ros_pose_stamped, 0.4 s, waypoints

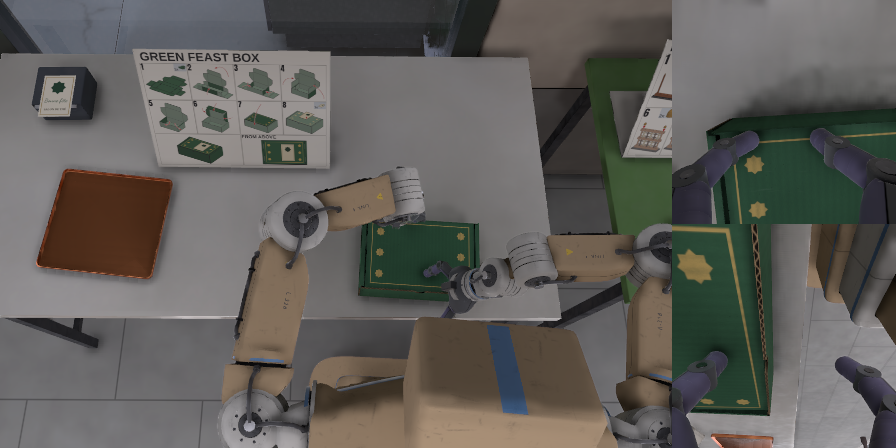R 297 -20 91, 2 42 -91, -100 1 -1, 91, tips 0 -56 146, 0 52 147. L 470 56 99, 21 -6 -98, -3 -100 6, 43, tips 0 30 146, 0 -29 147. Base. Camera 16 169 1297, 34 1 -94, 5 -100 1
right_pose: {position: {x: 0.2966, y: -0.0200, z: 0.0914}, orientation: {x: -0.686, y: 0.694, z: 0.149, w: 0.159}}
right_gripper: {position: 0.0913}
right_thumb: {thumb_x: 0.0000, thumb_y: -0.0562, thumb_z: 0.1458}
right_index: {index_x: 0.0000, index_y: 0.0516, index_z: 0.1465}
left_pose: {position: {x: 0.4700, y: 0.0558, z: 0.0991}, orientation: {x: 0.994, y: -0.010, z: 0.107, w: 0.029}}
left_gripper: {position: 0.0430}
left_thumb: {thumb_x: 0.0000, thumb_y: 0.0304, thumb_z: 0.1460}
left_index: {index_x: 0.0000, index_y: -0.0292, index_z: 0.1470}
base: {forward: 0.0000, left: 0.0000, turn_left: 0.000}

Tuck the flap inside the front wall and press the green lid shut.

right_pose: {position: {x: 0.2965, y: -0.0198, z: 0.0990}, orientation: {x: -0.685, y: 0.695, z: 0.151, w: 0.157}}
right_gripper: {position: 0.0668}
right_thumb: {thumb_x: 0.0000, thumb_y: -0.0419, thumb_z: 0.1456}
right_index: {index_x: 0.0000, index_y: 0.0398, index_z: 0.1464}
left_pose: {position: {x: 0.4694, y: 0.0567, z: 0.1041}, orientation: {x: 0.994, y: -0.009, z: 0.104, w: 0.034}}
left_gripper: {position: 0.0296}
left_thumb: {thumb_x: 0.0000, thumb_y: 0.0194, thumb_z: 0.1460}
left_index: {index_x: 0.0000, index_y: -0.0248, index_z: 0.1470}
base: {forward: 0.0001, left: -0.0004, turn_left: 0.000}
